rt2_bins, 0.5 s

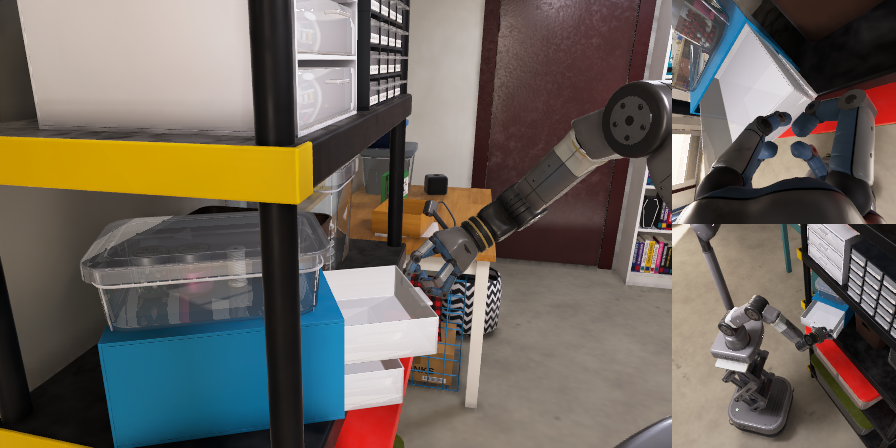R 500 105 124, 31 78 -54, -21 -50 -84, 4, tips 0 2 122, 19 0 91, 0 20 91, -19 0 91. Camera -135 607 477, 83 -48 -30, -50 -87 -1

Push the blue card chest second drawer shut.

0 147 187 127 137 126 126 240 128 127 129 128 128 128 128 128 128 128 128 128
